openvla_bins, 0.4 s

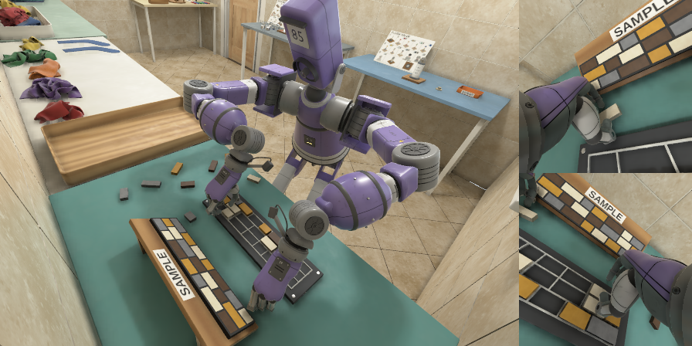R -102 108 743, -2 72 70, -75 45 -49, 15, tips 17 26 107, 17 68 108, 7 44 74, -10 40 66. L 10 289 593, -11 76 64, 57 -48 67, 15, tips 18 -26 106, 17 -68 107, 7 -44 74, -10 -40 66. Base. Camera 605, 10 -76 -64

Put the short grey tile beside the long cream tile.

77 122 126 133 123 119 41 128 128 128 128 128 128 128 128 128 128 128 128 128 129 129 128 128 128 18 128 125 128 129 134 128 128 128 128 128 128 128 128 128 128
